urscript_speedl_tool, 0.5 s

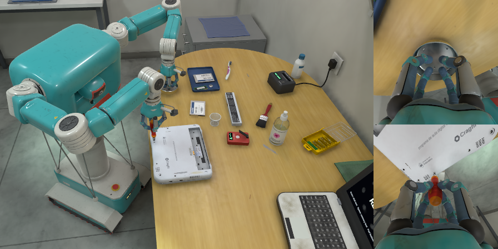R -104 798 813, -2 100 0, -94 -2 -34, 17, tips 0 -15 121, 14 0 122, 0 14 122, -16 0 122. L -64 899 1207, 0 100 0, 16 0 -99, 22, tips 0 17 123, 17 0 123, 0 -18 124, -17 0 123. Base. Camera 1674, 2 69 72, 100 -3 0

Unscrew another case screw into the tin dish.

speedl(in_tool([-0.002, 0.001, -0.010, 0.01, -0.03, 1.05]), a=5) # right
rq_move(251) # right
set_thumb([0.000, -0.008, 0.012]) # right
set_index([0.010, 0.003, 0.017]) # right
set_middle([0.001, 0.008, 0.015]) # right
set_ring([-0.010, 0.003, 0.017]) # right
speedl(in_tool([0.000, 0.000, 0.000, 0.00, 0.00, 0.00]), a=5) # left
rq_move(212) # left
set_thumb([0.000, 0.000, 0.000]) # left
set_index([0.000, 0.000, 0.000]) # left
set_middle([0.000, 0.000, 0.000]) # left
set_ring([0.000, 0.000, 0.000]) # left
set_base([0.000, 0.000, 0.000])
